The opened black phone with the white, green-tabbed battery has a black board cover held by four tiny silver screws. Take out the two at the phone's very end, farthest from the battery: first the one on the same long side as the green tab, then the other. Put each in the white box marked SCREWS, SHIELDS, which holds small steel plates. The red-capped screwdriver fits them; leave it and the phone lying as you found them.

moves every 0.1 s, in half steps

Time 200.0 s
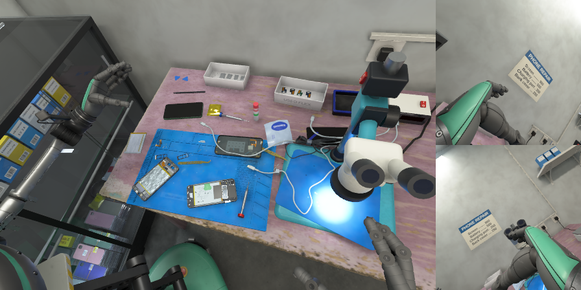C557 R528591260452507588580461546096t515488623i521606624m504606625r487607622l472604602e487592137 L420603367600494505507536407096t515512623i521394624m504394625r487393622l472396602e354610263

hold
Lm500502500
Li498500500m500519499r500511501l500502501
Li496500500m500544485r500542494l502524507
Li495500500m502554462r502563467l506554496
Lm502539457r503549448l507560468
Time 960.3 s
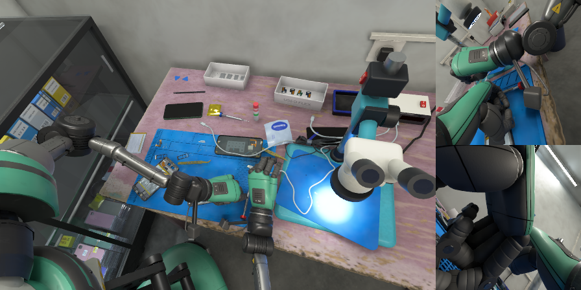C557 R512653327537537585483413546000t513540623i521548625m504550625r488551622l472553609e500622197 L485674305502599511401504484000t517463606i519444608m506457574r490460566l478461559e385614337

hold
Ri501503500
Ri501503500
Ri500503500
Ri500503500
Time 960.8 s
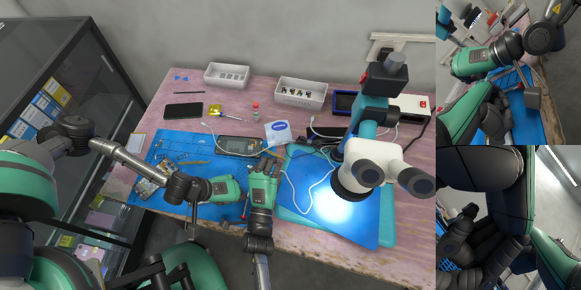C557 R512653327537537585483413546000t513540623i521548625m504550625r488551622l472553609e500622197 L485674305502599511401504484000t517462607i519444608m506457574r490460566l478461559e385614337

hold
Li499500500
hold
hold
hold
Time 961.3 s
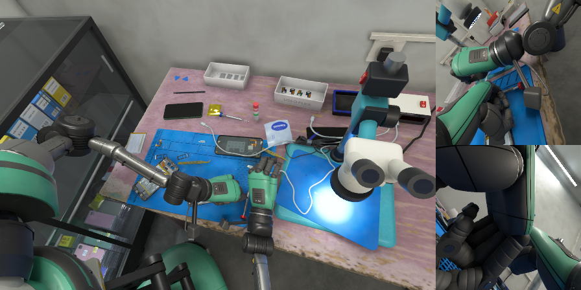C557 R512653327537537585483413546000t513540623i521548625m504550625r488551622l472553609e500622197 L485674305502599511401504484000t517462607i519444608m506457574r490460566l478461559e385614337

Lt501500500
hold
Li500499500
hold
hold
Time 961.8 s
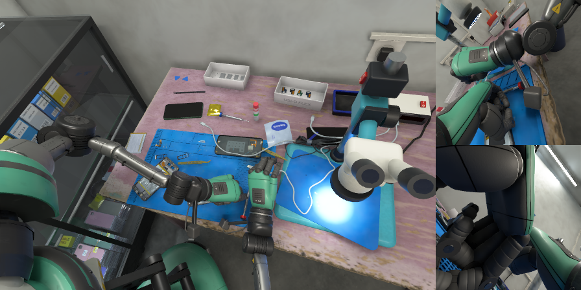C557 R512653327537537585483413546000t513540623i521549625m504550625r488551622l472553609e500622197 L485674305502599511401504484000t518462606i519443608m506457574r490460566l478461559e385614337

hold
Li500501500
Ri500502500
hold
Lt500500499
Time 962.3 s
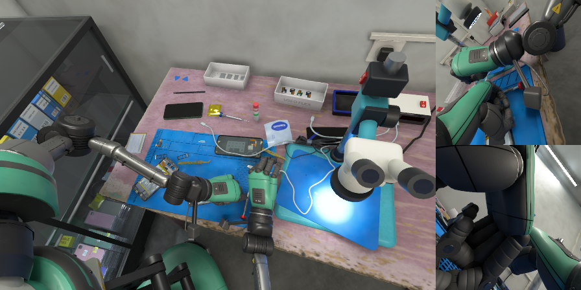C557 R512653327537537585483413546000t513540623i521548625m504550625r488551622l472553609e500622197 L485674305502599511401504484000t518462606i519444608m506457574r490460566l478461559e385614337

hold
L499498498i500499500
L499494496t500500501
Ri501503500 L498490497501498502500t500500501
Ri501503500 L495484496
L488482496500500500500
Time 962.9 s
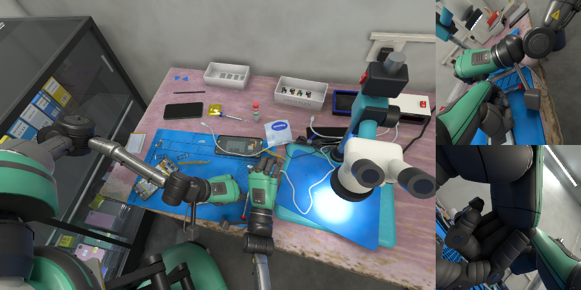C557 R512653327537537585483413546000t513540623i521548625m504550625r488551622l472553609e500622197 L484672304501599511401503483000t518462607i519443608m506457574r490460566l478461559e385614337

Ri500503500 L483484497
Ri500503500 L480488497
L480490497
L484492499
hold
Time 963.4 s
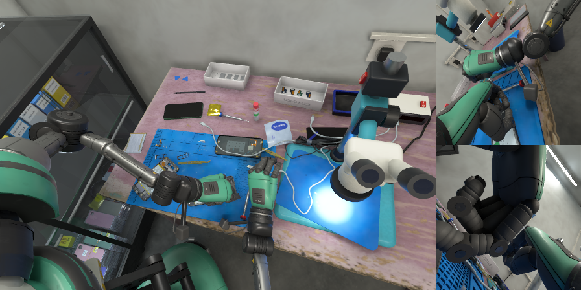C557 R512653327537537585483413546000t513540623i521548625m504550625r488551622l472553609e500622197 L480669304501599511401503483000t518462607i519443608m506457574r490460566l478461559e382611339

L497498500
hold
L500500500
hold
Ri500502500
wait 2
L496508501496492501500
Ri501503500 L492514499490484502500
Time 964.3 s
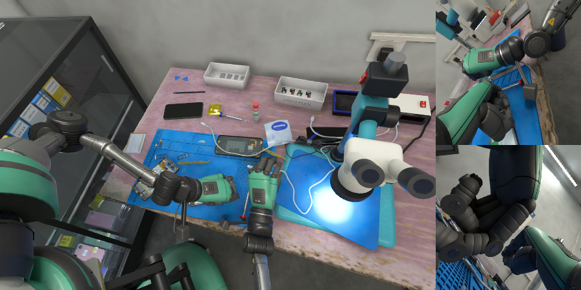C557 R512653327537537585483413546000t513540623i521548625m504550625r488551622l472553609e500622197 L479670304500600509402502479000t518462607i519443608m506457574r490460566l478461559e382611338

Ri501503500 L492516499491486504500
Ri500503500 L494516499494490502500
Ri500503500 L499514498
L500512500e503500500
hold
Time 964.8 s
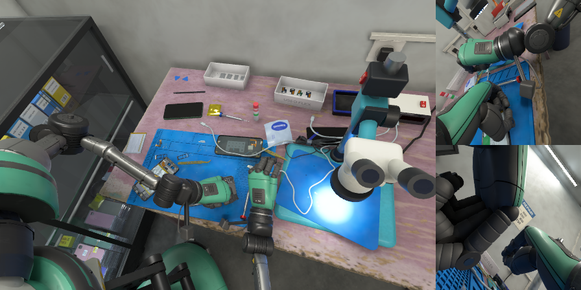C557 R512653327537537585483413546000t513540623i521548625m504550625r488551622l472553609e500622197 L478674303499600505404500473000t518462607i519443608m506457574r490460566l478461559e381612337

hold
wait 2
L500500503
L499500508
L499500508
L499500508
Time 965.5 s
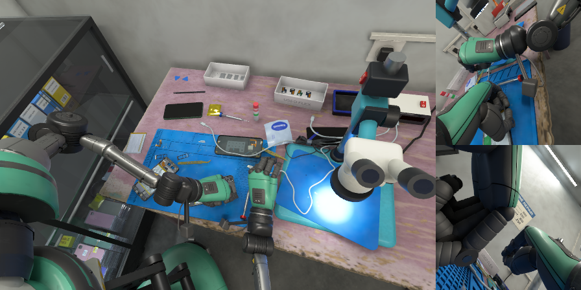C557 R512653327537537585483413546000t513540623i521549625m504550625r488551622l472553609e500622197 L478674304499600505404500473000t518462607i519443608m506457574r490460566l478461559e381611338

L499500508i500501500
L497500510
L497500510
L499500508
Ri500502500 L500500510i499500501
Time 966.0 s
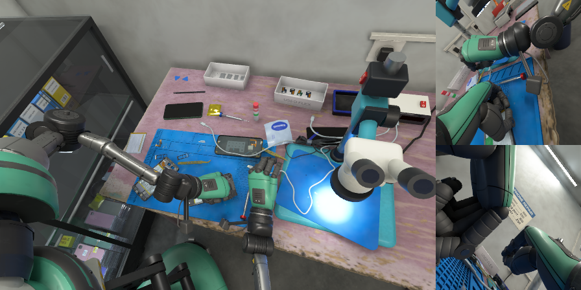C557 R512653326537537585483413546000t513540623i521549625m504550625r488551622l472553609e500622197 L477674307499600505404500473000t518462607i519444608m506457574r490460566l478461559e380610339

L500500510
L499500508t499500500
L499500508
hold
Li500500499
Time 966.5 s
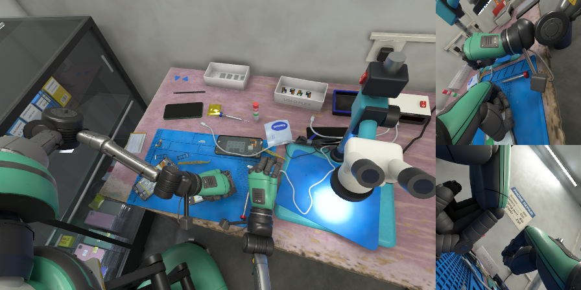C557 R512653327537537585483413546000t513540623i521548625m504550625r488551622l472553609e500622197 L477674309499600505404500473000t518462606i519444608m506457574r490460566l478461559e380608339

Ri501503500 Lt499501500
Ri501503500
hold
Ri500503500 Lt499501500
Ri500503500
hold
L500498497500502500500
L505494494500508500500
L510492493500514500500
L512496496500518500500
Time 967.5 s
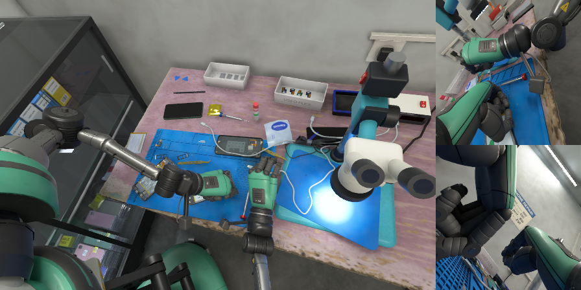C557 R512653327537537585483413546000t513540623i521548625m504550625r488551622l472553609e500622197 L479673308499600505402500480000t517463606i519444608m506457574r490460566l478461559e380608340

L512498499499522498500t500499500
Ri500502500 L512498499500522497500
L512500499499522498500
L513498501499522498500
L511498502499522498500
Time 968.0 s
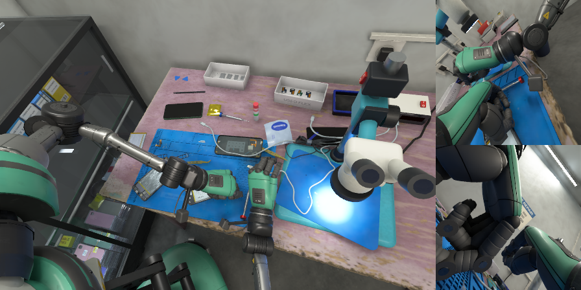C557 R512653327537537585483413546000t513540623i521548625m504550625r488551622l472553609e500622197 L482673308502600504400502501000t517462606i519444608m506457574r490460566l478461559e382606341

Ri501503500 L512498499499522498500
Ri501503500 L514500500499522498500
L518500497499520498500
Ri500503500 L515502497499516498500
Ri500503500 L510506498500510500500
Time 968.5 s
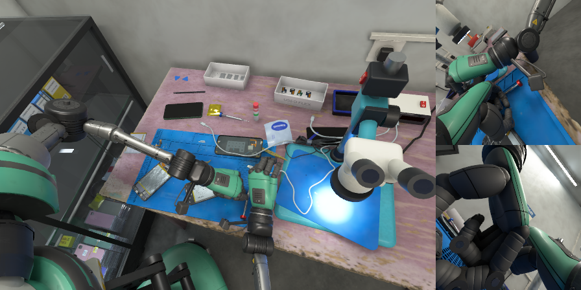C557 R512653327537537585483413546000t513540623i521548625m504550625r488551622l472553609e500622197 L486673307504600503402503519000t517462606i519444608m506457574r490460566l478461559e385605343

hold
hold
hold
hold
Ri500502500
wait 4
Ri501503500 L500502500
Ri501503500 L498502501
Ri500503500 L497502500
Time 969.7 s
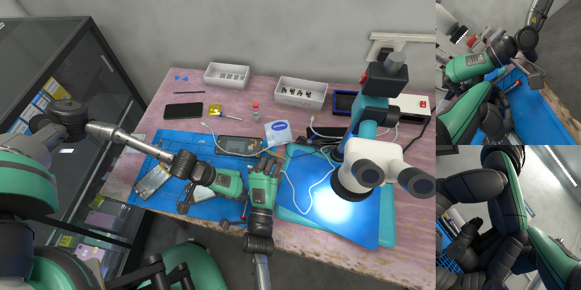C557 R512653327537537585483413546000t513540623i521548625m504550625r488551622l472553609e500622197 L486674307503600503402503520000t517462606i519444608m506457574r490460566l478461559e385605342

Ri500503500
hold
L500502500
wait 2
Lt501501500
Lt501501501
L500502500
hold
L500500500i500499501
Ri500502500
hold
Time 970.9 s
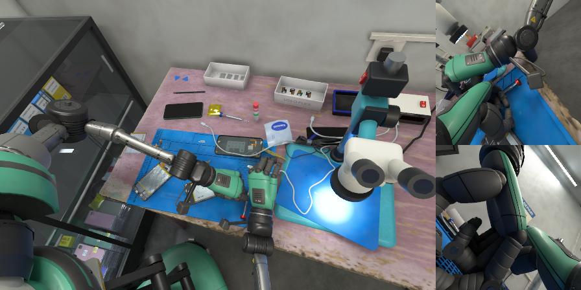C557 R512653327537537585483413546000t513540623i521548625m504550625r488551622l472553609e500622197 L486674307503600503402503520000t517462607i519444608m506457574r490460566l478461559e385605342

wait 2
Ri501503500 Lt499501501
Ri501503500
hold
Ri500503500 L500500500
Ri500503500 Lt500501500
Li499500501
Lt500497500i500504500
Lt500496500i500505500
Lt500495500
Lt500500499i500501499
Ri500502500 Lt500500499i500501499
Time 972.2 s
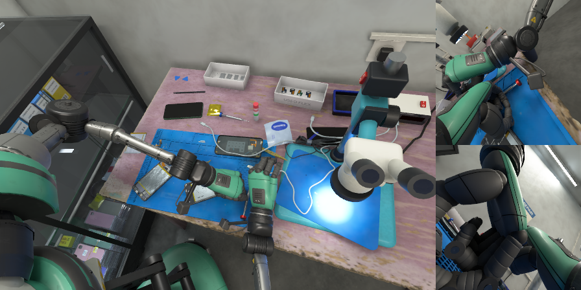C557 R512653327537537585483413546000t513540623i521548625m504550625r488551622l472553609e500622197 L486674307503600503402503520000t517459607i519447608m506457574r490460566l478461559e385605342

Lm500500499r500500499l501500499
hold
Lm500500499
Ri501503500
Ri501503500
Ri500503500
Ri500503500
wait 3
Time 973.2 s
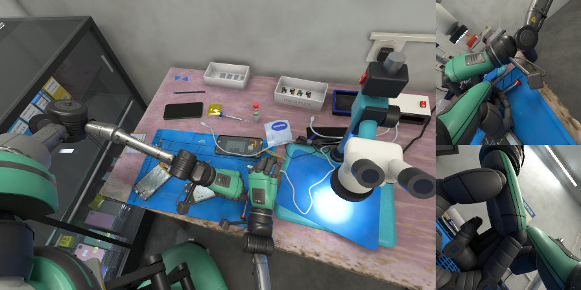C557 R512653327537537585483413546000t513540623i521548625m504550625r488551622l472553609e500622197 L486674307503600503402503520000t517460606i519447608m506457573r490460565l479461559e385605342

L499500498
L498500497
L499500496i500501500
L499500496
L499500496i500501500
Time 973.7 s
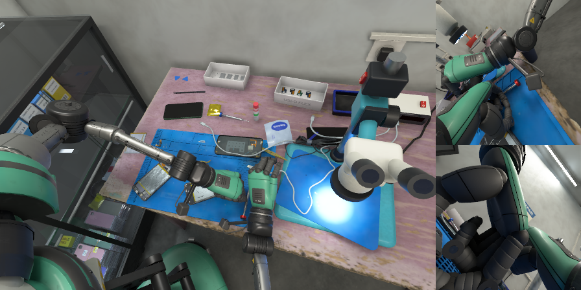C557 R512653327537537585483413546000t513540623i521548625m504550625r488551622l472553609e500622197 L486674306504600503402503520000t517460606i519447608m506457573r490460565l479461559e385605342

L498500497
L497500495
Ri500502500 L499500496500500497500
L499500496
L498500497500500500500
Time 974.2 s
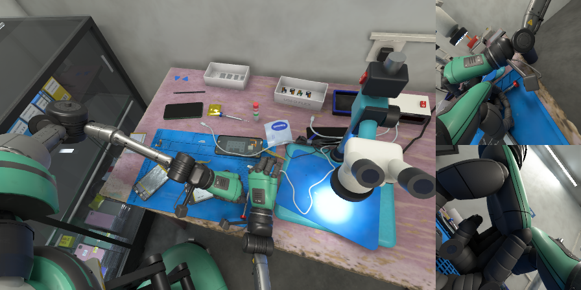C557 R512653327537537585483413546000t513540623i521548625m504550625r488551622l472553609e500622197 L486674305505600503402504520000t517460606i519447608m506457573r490460565l479461559e385606342

L498500497
L499500496
Ri501503500 L499500496
Ri501503500 L498500497
hold
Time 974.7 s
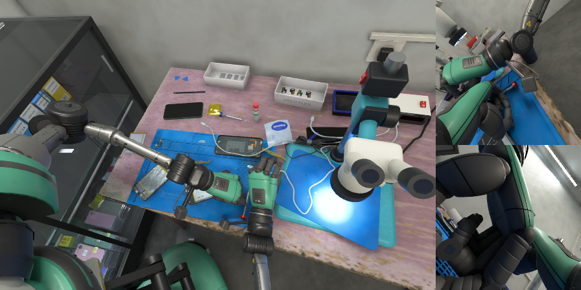C557 R512653327537537585483413546000t513540623i521548625m504550625r488551622l472553609e500622197 L485674304504600503402504520000t517460606i519447608m506457573r490460565l479461559e385606342

Ri500503500
Ri500503500
hold
hold
hold
